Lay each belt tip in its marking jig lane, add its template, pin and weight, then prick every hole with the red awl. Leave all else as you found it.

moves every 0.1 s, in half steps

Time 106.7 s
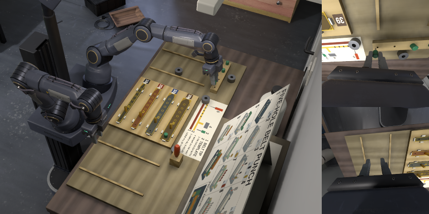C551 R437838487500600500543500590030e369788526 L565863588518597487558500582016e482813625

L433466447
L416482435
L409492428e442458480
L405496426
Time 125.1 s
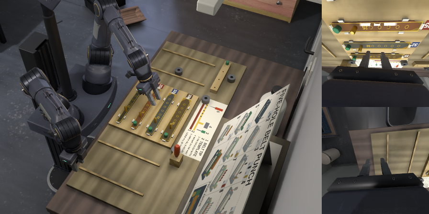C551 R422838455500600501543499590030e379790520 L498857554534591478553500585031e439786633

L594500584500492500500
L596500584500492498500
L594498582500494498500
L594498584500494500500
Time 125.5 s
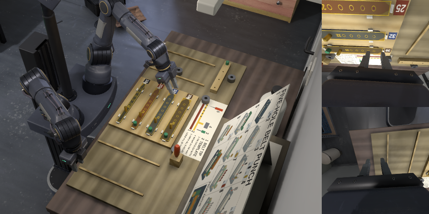C551 R422838455500600500543500590030e379790520 L519858572536591480548500587031e445787639

L594498582500494500500
L596498584500494498500
L596500584500494498500
L594500582500494500500
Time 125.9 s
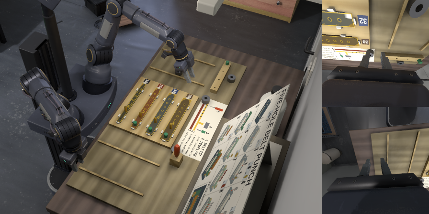C551 R422838455500600500543500590030e379790520 L540858589536591482545500589031e452790641

L594498582500492500500
L592498582498492498500
L594498584498494498500
L594498582500494500500
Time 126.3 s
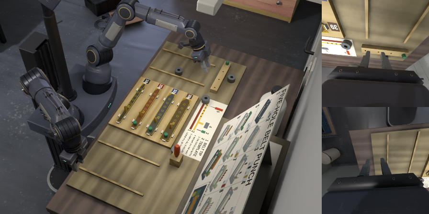C551 R422838455500600500543500590030e379790520 L558858605537591483540501591031e464795641

L596502582500494500500
L591506578500494498500
L583514575500494498500
L568522561500496498500
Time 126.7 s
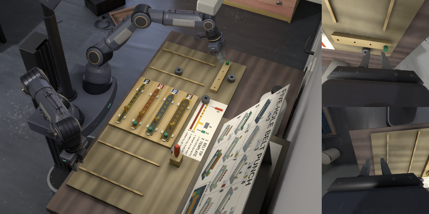C551 R422838455500600500543500590030e379790520 L578859622538591485537500593031e480807642

L542526537500496498500
L520524518
L504512504
hold
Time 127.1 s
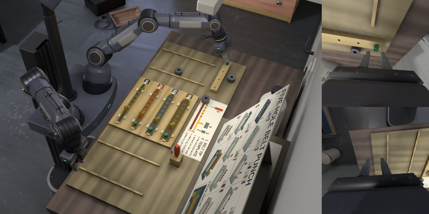C551 R422838455500600500543500590030e379790520 L587864629538591486535500594031e485813643

hold
L498498502
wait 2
L496498500
hold
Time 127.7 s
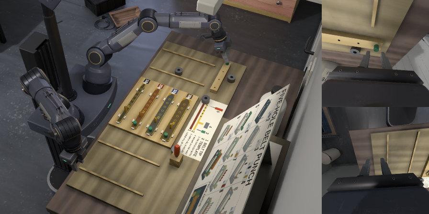C551 R422838455500600500543500590030e379790520 L586864629539591486534500594031e485813643

hold
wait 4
L498508502
L500518504
L500522504
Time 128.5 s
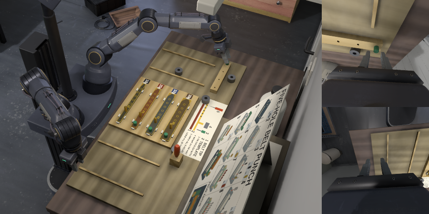C551 R422838455500600500543500590030e379790520 L586866629539591486534500594031e485813643

L498522504
L498516502
L498510502
hold
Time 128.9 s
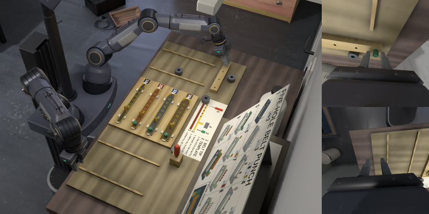C551 R422838455500600500543500590030e379790520 L587870630539591486534500594031e485813643

L498500502
hold
L498500502500500500480
hold
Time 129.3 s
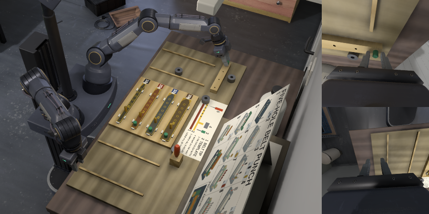C551 R422838455500600500543500590030e379790520 L587871630539591486534500594030e485813643

hold
hold
hold
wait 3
L498484500
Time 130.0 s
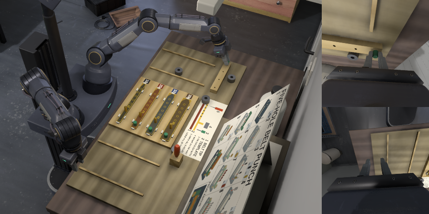C551 R422838455500600500543500590030e379790520 L587871630538591486534500594016e485813643

L496470500
L490454495
L477448488500502500500e487482489
L449454467500504500500
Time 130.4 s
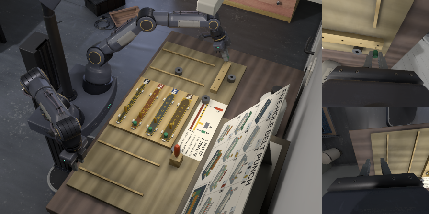C551 R422838455500600500543500590030e379790520 L585863628538591486535500594016e484811642

L423468452500506500500
L406482440500506500500
L398492435500506502500
L395498431500506502500
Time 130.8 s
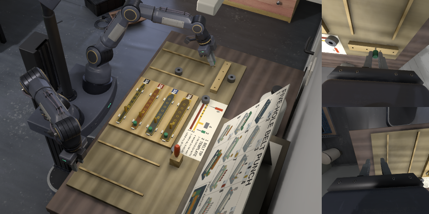C551 R422838455500600500543500590030e379790520 L566858616538591484539500592016e467797642

L396500433
L394500433500506500500
L396498435500506500500
L396498433500506502500
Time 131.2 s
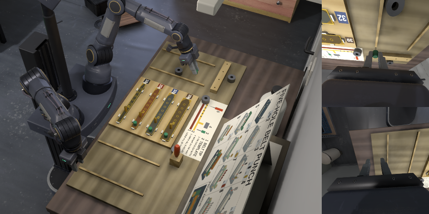C551 R422838455500600500543500590030e379790520 L541858599538591482543500590016e452789645

L396498433500506502500
L394500433500506502500
L396500433500506500500
L398498433500506500500
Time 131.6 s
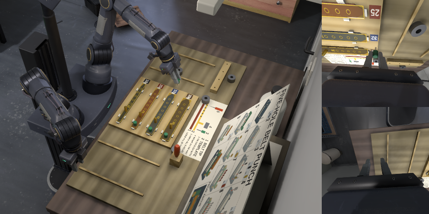C551 R422838455500600500543500590030e379790520 L518858583537591481547500588016e443786648

L398498435500506502500
L398498435500506502500
L396500433500506500500
L396500433500506500500
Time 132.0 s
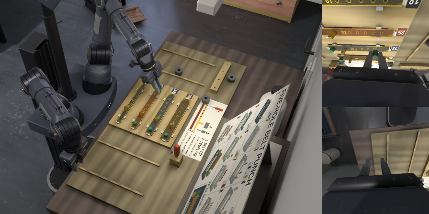C551 R422838455500600500543500590030e379790520 L496858568536591479551500586016e438785647

L394498433500506502500e475494471
L396498435500506502500
L394498433498506500500
L398500433498506500500
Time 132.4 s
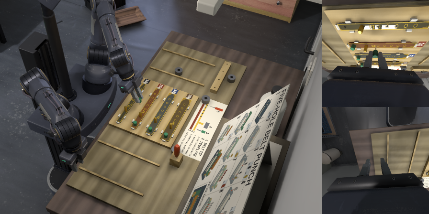C551 R422838455500600500543500590030e379790520 L474858553535591478554500584016e433784640

L400502435500506500500
L409510442500506500500
L423516452
L449522471500504502500
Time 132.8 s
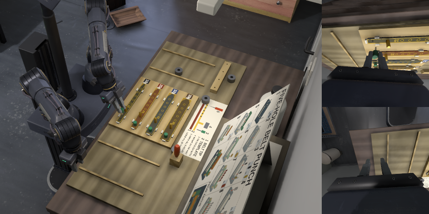C551 R421838455500600500543500590030e379790520 L456861541534591477557500582016e427785630

L477522488
L492514497
L498502502498500500500
hold
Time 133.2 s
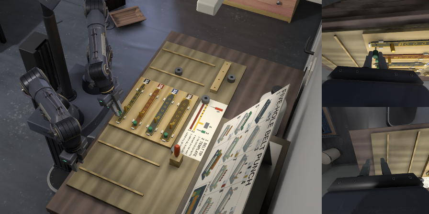C551 R422838455500600500543500590030e379790520 L454863540533591476558500582016e426785628

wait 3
L500500504
hold
L502498504
hold
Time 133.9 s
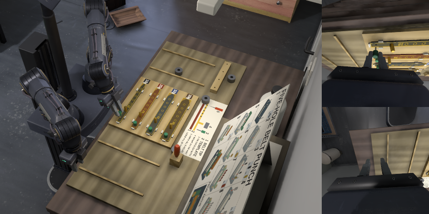C551 R422838455500600500543500590030e379790520 L454863540533591476558500582016e426785628

L500498504
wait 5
L498502502
L498506502
L500510504502500500500
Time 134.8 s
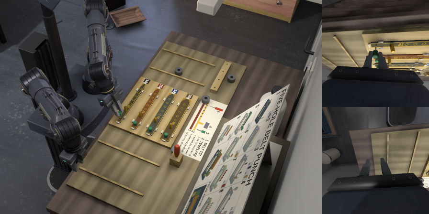C551 R422838455500600500543500590030e379790520 L454864540533591476558500582016e426785628

L500510504
L500508504
L498506504
L500506504
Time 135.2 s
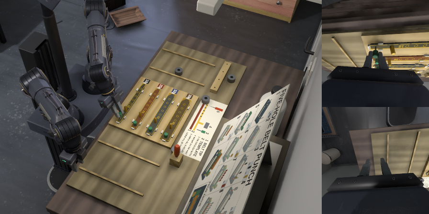C551 R422838455500600500543500590030e379790520 L454866540533592477558500582016e426785627

L500506502
L500508502
L498508502
L500510504
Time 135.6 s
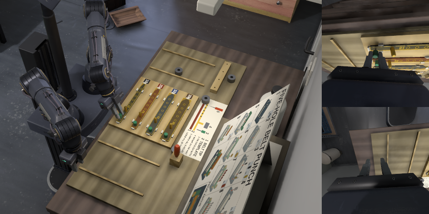C551 R422838455500600500543500590030e379790520 L454868540533592477558500582016e426785626

L500510504
L500510504
L498508502
L498506502500500500518
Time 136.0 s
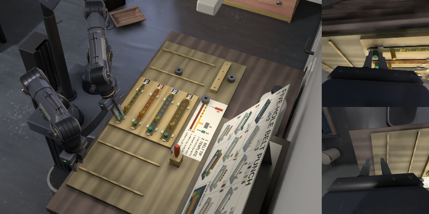C551 R422838455500600500543500590030e379790520 L454871540533592477557500582016e426786625

hold
L500500504
hold
hold
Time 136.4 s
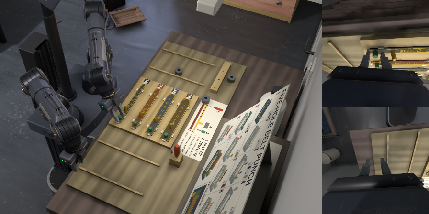C551 R422838455500600500543500590030e379790520 L454871540533592477558500582034e426786625

hold
hold
hold
L498484504500502500500
L500468504500504500520
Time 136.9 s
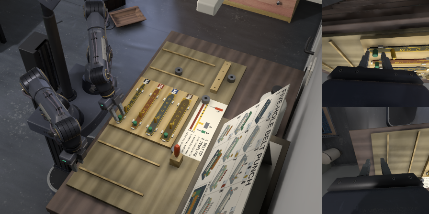C551 R422838455500600500543500590030e379790520 L454870540533592477558499581034e426786625

L507452513500510502500
L517444526504516504500
L539448546505526507500
L556462566507532507500
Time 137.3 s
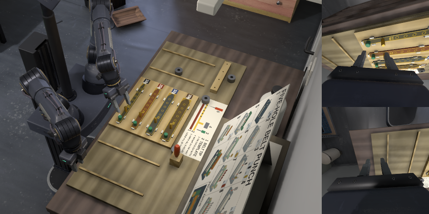C551 R422838455500600500543500590030e379790520 L460858547526593475570500571054e431784635

L568476581509536507500
L577484592511540509500
L579494595511542507500
L583498597512544505500
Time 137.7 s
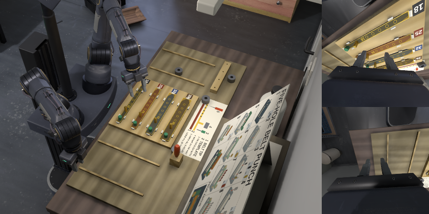C551 R422838455500600500543500590030e379790520 L477856566513596477588500547054e438785649

L582500599514544505500
L581500597514542505500
L584498599514542503500
L584500597514542501500
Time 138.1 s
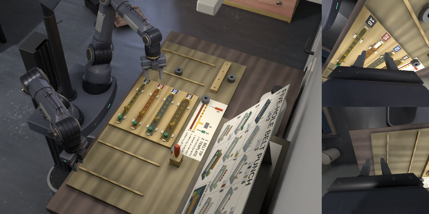C551 R422838455500600500543500590030e379790520 L493856584504598482598500522054e441787655

L584502599514544499500
L584506597514544499500
L583512595514542497500e528506481
L581522593514542497500
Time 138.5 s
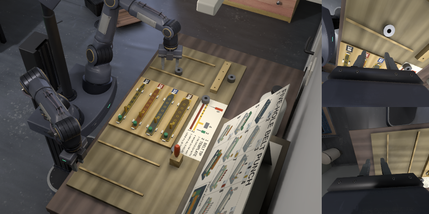C551 R422838455500600500543500590030e379790520 L514858608499600493599500486054e447788653

L566534577512538497500
L552546562510530497500
L530542537506520497500
L510532517502512496500
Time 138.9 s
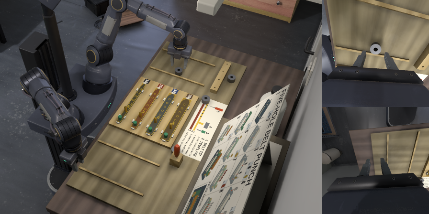C551 R422838455500600500543500590030e379790520 L523866619499600499595501468054e453790650

L502518504
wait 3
L498498502
hold
L496498502
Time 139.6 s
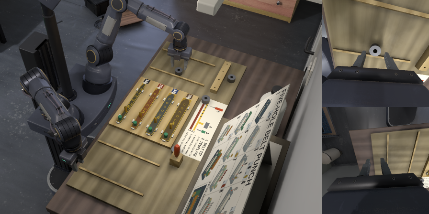C551 R422838455500600500543500590030e379790520 L524868619501600500594499466054e454790650

hold
hold
hold
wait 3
L500514502
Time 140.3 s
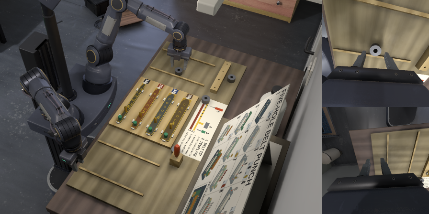C551 R422838455500600500543500590030e379790520 L523868619501600500594499466054e454790651

L500530504502502502500
L500536504
L500534504500500500500
L498526502
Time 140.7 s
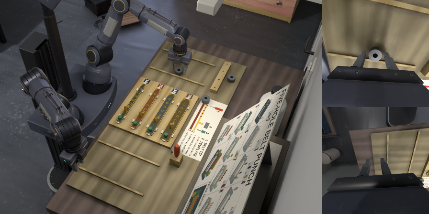C551 R422838455500600500543500590030e379790520 L524875619500600501594501465054e456791649

L498516502
hold
hold
L500500502500500500479
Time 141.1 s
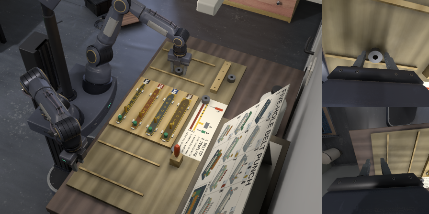C551 R422838455500600500543500590030e379790520 L524878619500600500594501465054e457791649

hold
hold
hold
hold
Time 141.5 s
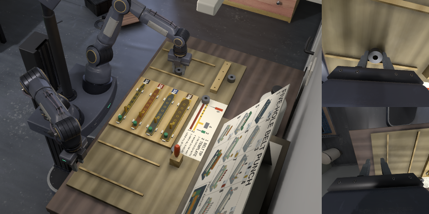C551 R422838455500600500543500590030e379790520 L524878619500600501594501465039e457791649

hold
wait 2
L496484500
L494468495500498500500
L486452482500496500500
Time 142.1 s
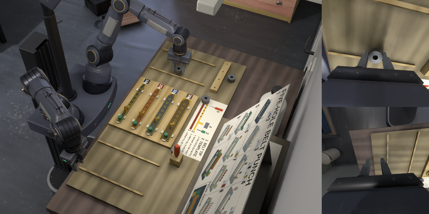C551 R422838455500600500543500590030e379790520 L523875619499600501594501466039e456791649

L476444463500494500500
L460448440500494500500
L446458420500492500500
L437470405500490500500
